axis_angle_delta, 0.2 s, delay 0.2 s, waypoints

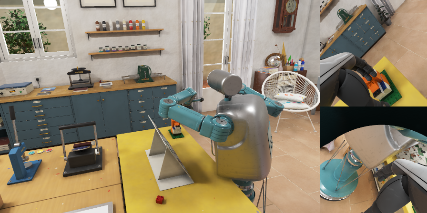R 102 -399 153, 0 0 -100, 0 100 0, 96, tips 15 -12 123, 21 106 124, 4 106 125. L 432 -147 201, 1 0 -100, -68 74 0, 60, tips 15 -10 124, 21 -84 126, 4 -85 125. Base. Camera -109 1136 756, 49 -81 -33, -86 -50 -5

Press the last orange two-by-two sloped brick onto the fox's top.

done
